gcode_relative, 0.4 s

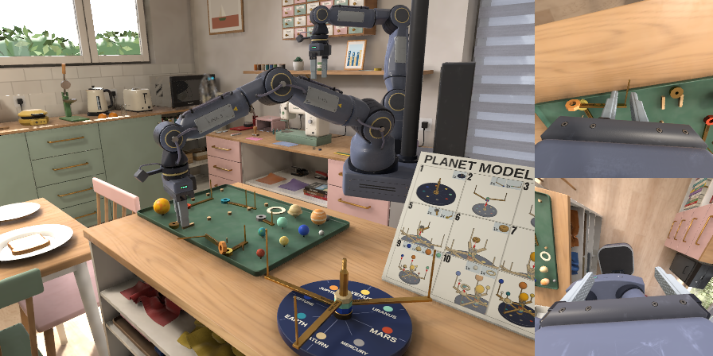R 354 -131 1247, 0 0 -100, 0 -100 0, 110. L 430 675 918, -3 -5 -100, 84 -54 0, 22. Base. Camera -215 1416 1317, 45 -85 -29, -89 -46 -3

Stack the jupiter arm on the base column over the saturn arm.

T1 G91 G1 X-0.4 Y-0.2 Z0.1
T2 G91 G1 X8.6 Y-0.8 Z-11.5 A0.1 B0.1 C-1.3 S22.0
